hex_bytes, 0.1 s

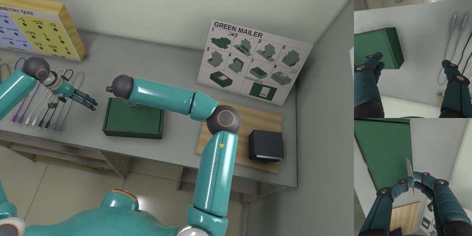R -135 819 469, 1 91 40, 7 -40 91, 0, tips 0 -7 145, 12 6 146, -12 7 146. L -369 863 460, 21 98 2, -94 19 27, 125, tips 0 72 146, 12 -70 147, -12 -70 147. Base. Camera 1855, 2 91 42, 100 -3 0

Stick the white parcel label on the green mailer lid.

7FF7EF829800800800FFF80080080080080080080080080080080080080080080003B800800800800800800800800800800800800
